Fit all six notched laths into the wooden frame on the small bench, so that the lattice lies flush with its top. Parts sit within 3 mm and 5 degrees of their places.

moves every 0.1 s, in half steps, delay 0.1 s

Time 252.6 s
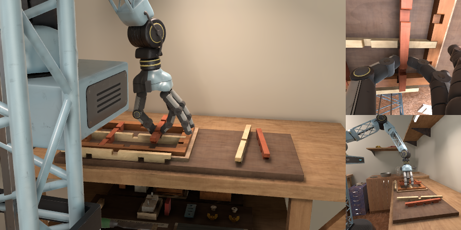C516 R492598558512599500598488484009t500483675i530595676m500515677r470594677e434438509

R495510497493500498500
R497510497495502497500
R500510500496502498500
R501512502497500500500
R501512502
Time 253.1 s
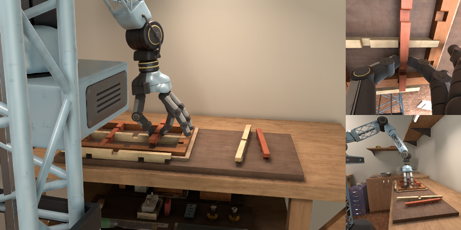C516 R492600558513599495598486484009t500483675i530595676m500515677r470594677e431442511

R500510500
R500508500
R503506503
R501504504502500499500
R501506502504500499500
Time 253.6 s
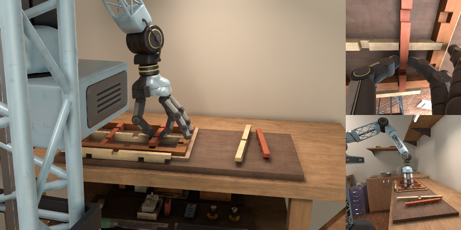C516 R492603559513599494598486484009t500483675i530595676m500515677r470594677e431444512

R499510498504500499500
R500510497504500499500
R500510497
R500512497
R500512497
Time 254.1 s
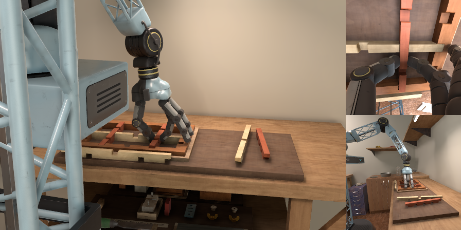C516 R492605558514599497598486484009t500483675i530595676m500515677r470594677e433444512

hold
R499504498501500502500
R500504500501500502500
hold
Rt500523489m500464481
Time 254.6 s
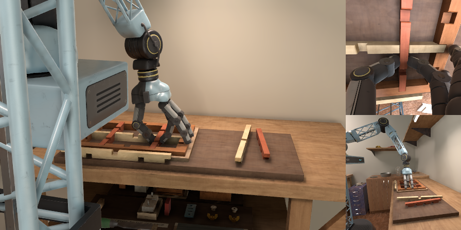C516 R492606558515599498598485484009t500483675i530595676m500515677r470595676e432445512

Rt500511495m500482492
R502502499t500499500m500499500r500499500
Rm500501500r500501500
R500502500r500501500
Rt500500499
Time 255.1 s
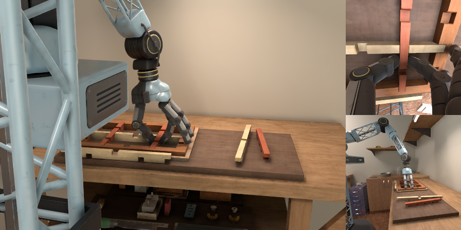C516 R492606558515599498598485484013t500481675i530595676m500517677r470596676e433444512

Rt500499500m500501500r500499500
Rt500497500m500503500
Rt500496500r500498500
R499500498t500498500i500501500m500501500
R499496498t500495500i500507497m500504500r500506497
R500488500t500492500i500515491m500508500r500515492
R502472499t500492501i500519489r500519489
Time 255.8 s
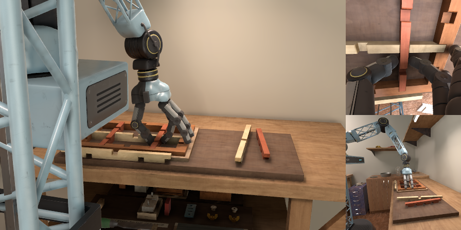C516 R492606558514599498598485484023t500476675i530599675m500522677r470598674e433444512

R504462499i500517489r500517489
R514462499i500514489m500503501r500513491e497480490
R532472497500502500500i500506495r500510492
R556480496i500505496r500507494
R577484493499504498500i500505496
